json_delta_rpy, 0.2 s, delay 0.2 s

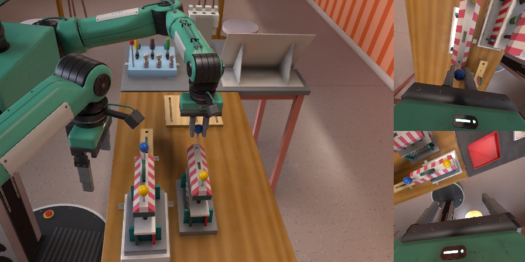R 392 -276 357, 0 0 -100, 0 -100 0, 110. L 590 -7 249, -1 1 -100, -98 -19 1, 22. Base. Camera 604 -783 890, -2 77 -63, 99 8 7

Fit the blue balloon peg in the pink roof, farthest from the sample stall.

{"left": {"position": {"x": -0.2, "y": -0.4, "z": -2.0}, "grip": 0.00}}
